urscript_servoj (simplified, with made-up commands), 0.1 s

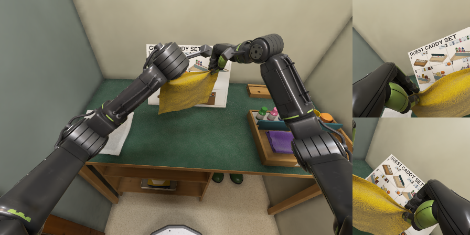R joints 58 26 -30 84 49 -66 8, 662 -140 267, 28 25 -92, 86 36 36, 2, tips 17 29 124, 21 47 125, 4 46 125, -12 47 121, -28 49 109. L joints 63 6 -50 95 0 -104 66, 600 35 276, 37 0 -93, -86 -37 -34, 2, tips 15 -29 124, 23 -44 124, 4 -47 126, -13 -47 122, -28 -49 109. Torso joints 434. Base. Head 0 48. Camera 103 -1 601, 67 0 -75, 0 -100 0
right: servoj([1.0145, 0.4503, -0.5230, 1.4687, 0.8581, -1.1501, 0.1388])
right: rq_move(249)
right: set_thumb([0.017, 0.029, 0.124])
right: set_index([0.021, 0.047, 0.125])
right: set_middle([0.004, 0.046, 0.125])
right: set_ring([-0.012, 0.047, 0.121])
right: set_little([-0.028, 0.049, 0.109])
left: servoj([1.1023, 0.0970, -0.8701, 1.6562, -0.0001, -1.8236, 1.1577])
left: rq_move(250)
left: set_thumb([0.015, -0.029, 0.124])
left: set_index([0.023, -0.044, 0.124])
left: set_middle([0.004, -0.047, 0.126])
left: set_ring([-0.013, -0.047, 0.122])
left: set_little([-0.028, -0.049, 0.109])
set_torso([0.434])
set_base([0.000, 0.000, 0.0000])
set_head([-0.0008, 0.8392])

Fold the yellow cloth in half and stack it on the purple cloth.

right: servoj([1.0548, 0.4500, -0.5090, 1.3588, 0.9557, -1.1219, -0.0041])
right: rq_move(255)
right: set_thumb([0.017, 0.049, 0.118])
right: set_index([0.020, 0.036, 0.120])
right: set_middle([0.005, 0.042, 0.122])
right: set_ring([-0.012, 0.048, 0.122])
left: servoj([1.1339, 0.0268, -0.8940, 1.5737, -0.0497, -1.8507, 1.1969])
left: rq_move(255)
left: set_thumb([0.017, -0.049, 0.118])
left: set_index([0.019, -0.037, 0.120])
left: set_middle([0.004, -0.041, 0.123])
left: set_ring([-0.013, -0.047, 0.121])
set_base([0.000, 0.000, -0.0001])
